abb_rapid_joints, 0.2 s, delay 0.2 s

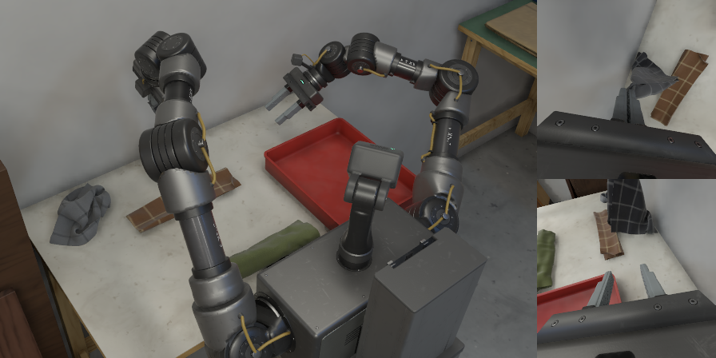R joints 123 54 -108 97 -39 41 -102, 574 -223 144, 20 78 -60, 98 -17 10, 47. L joints 146 -1 -135 62 -51 48 -103, 659 79 271, 46 -14 -88, -89 -11 -45, 2. Torso joints 455. Base. Camera -474 658 1212, 56 -46 -69, -61 -79 3
T_ROB_R: MoveAbsJ [123.4,53.6,-108.1,97.3,-38.8,40.7,-101.5], vmax, fine, tool0;
T_ROB_R: g_MoveTo 47.3;
T_ROB_L: MoveAbsJ [145.6,-0.9,-135.1,61.8,-50.8,48.3,-102.7], vmax, fine, tool0;
T_ROB_L: g_MoveTo 2.1;
Set_torso [455.0];
Set_base [0.0,0.0,0.0];

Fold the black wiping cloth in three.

T_ROB_R: MoveAbsJ [120.0,51.6,-106.9,96.3,-35.1,39.9,-100.4], vmax, fine, tool0;
T_ROB_L: MoveAbsJ [146.2,-2.9,-136.9,59.7,-58.7,47.1,-111.0], vmax, fine, tool0;
T_ROB_L: g_MoveTo 5.0;
Set_torso [453.9];
Set_base [0.1,0.0,0.0];
